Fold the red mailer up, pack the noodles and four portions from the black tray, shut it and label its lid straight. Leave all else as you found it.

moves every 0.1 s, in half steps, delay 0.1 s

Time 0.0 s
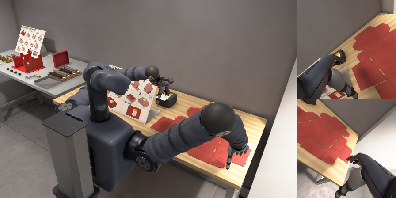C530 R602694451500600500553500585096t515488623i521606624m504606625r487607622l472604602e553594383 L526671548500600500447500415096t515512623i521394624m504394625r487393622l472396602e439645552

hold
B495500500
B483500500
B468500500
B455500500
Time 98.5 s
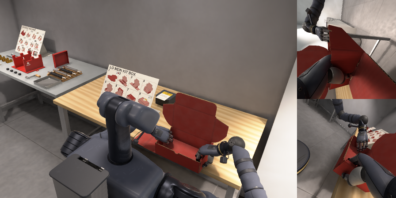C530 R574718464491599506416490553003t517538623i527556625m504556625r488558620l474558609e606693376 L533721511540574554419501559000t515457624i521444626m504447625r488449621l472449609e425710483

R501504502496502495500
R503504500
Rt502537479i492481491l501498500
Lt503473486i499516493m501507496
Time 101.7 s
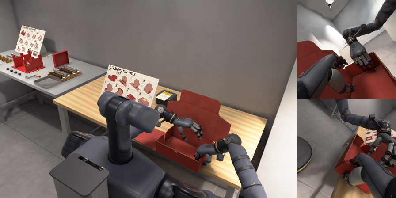C530 R574718465495600503416494554003t516539623i519557625m505556625r488557620l473556609e606692378 L567701492551583476425556536066t515494625i521413625m504413625r487412622l473411609e460706484

L547526469
Rt503536479i501480491r500497499l499499500 L530524481
L513514493
hold
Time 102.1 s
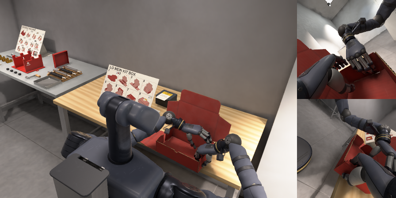C530 R573718465495600503416494554003t516539623i517557625m505556625r488557620l472556609e606692378 L576706486551583476425556536066t515494625i521413625m504413625r487412622l473411609e466706482

Ri503479491l500498500
hold
L500500500
Ri501480491m499488495l501498499
L499500498
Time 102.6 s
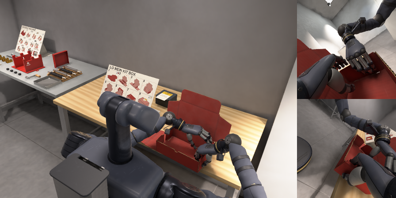C530 R574718465495600503416494554003t516539623i518557625m505556625r488556620l472555609e606692378 L576706486551583476425556536066t515494625i521413625m504413625r487412622l473411609e466706481

Rt502536479i498482492 L499498498
Rt499537479i493489495m501491495
Rt500538478i494487494
Rt501536480i498481492
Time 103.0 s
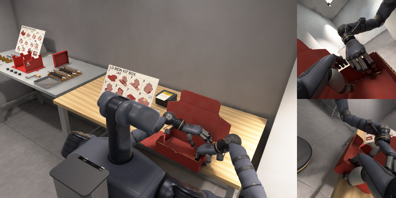C530 R574718465496600503416495554003t517539623i522557625m503556625r488556620l472555609e606692378 L576706486551583477425556536066t515494625i521413625m504413625r487412622l473411609e466706481

hold
L500506500500506500500
Rt499535480i494482492m501489495l502499500 L504514499500514500500
L506518501499512498500
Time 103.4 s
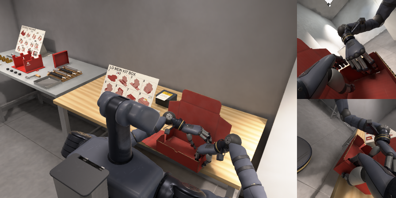C530 R574718465496600503416494554003t518539623i527557626m503556625r488556620l472555609e606692378 L576706486550583476426556537066t515494625i521413625m504413625r487412622l473411609e466706481

L503518500500506500500
Ri496481492 L500518500
L500522500
L502522499i500502501m500503501
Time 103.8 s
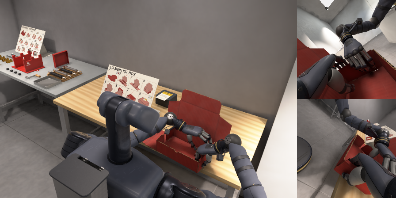C530 R574718465496600503416495554003t517539623i524558625m502556625r488556620l473555609e606692378 L577708486550582473429557541068t515494625i521411625m504410625r487412622l473411609e469705481

Lm501505501
L502518499501500504500i500504501
Li500505501m501507501
Rt500532484 Li499506500m500508501
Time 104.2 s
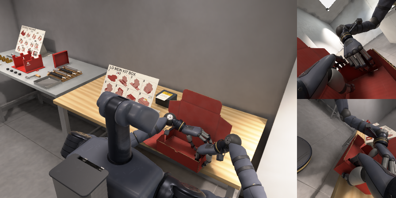C530 R574718465496600503416495554003t517539623i525558626m502556625r488556620l473555609e606692378 L577709486551581472430558541069t515493624i521410625m504409625r487412622l473411609e468706480

Rt499516494i497492497m501495498r500499500 L503520498m500508501
Rt500499500i500501500m500501500r500501500l500501500 L503522498i499506500m500509501
Rt500499500i501502500m500502500r500502500l500502500 L502528499
Rt500498500i501503500m500503500r500503500l500503500 L502532499m501510501
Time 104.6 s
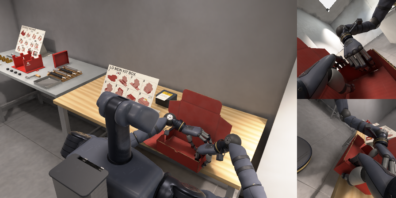C530 R573718465496600503416495554005t517538624i524558626m503557625r488556620l473555609e606692378 L577708486552581472430559541068t515493624i521412625m504409625r487412622l473411609e468706480

Rt500498499i501504500m500504500r500504500l500505500 L502534499m501511500
Rt499491500i499509500m500509500r500510501l500513500 L502536499i501505501m501513500
Rt499482500i498514500m500515500r500515501l498517501 L502536499m501514499
Rt499485501i498511500m501512500l499513500 Li501507500m500516499
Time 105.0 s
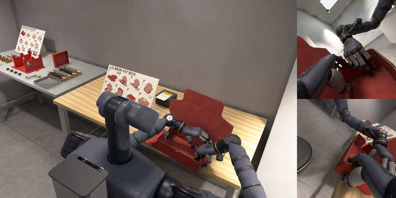C530 R573718465496600503416495554015t517533623i525564626m503562625r488562620l473562609e606692378 L577709486553580472431560540070t515493624i520410625m504406626r487412622l473411609e468707480

Rt499492500i497506499l500509500 L502524499i501509500m500518499
Ri498501500r500503500 L502512499m500520498
L502498499i501509500m500519498
L502486499m500517498
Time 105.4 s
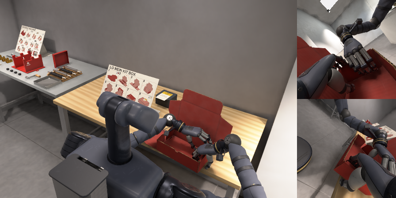C530 R573718465496600503416495554040t515519624i522574625m503574625r488574621l472577610e606692378 L577709486553580472430560540066t515493624i521414625m504410626r487412622l473411609e468706480

L484464512i500502500m500514498
Rt500500501 L461440531i500497500m500506499
R498476501 L442430542501494502500i500494500m500491501
R498446501 L435438547500488503500m500487501
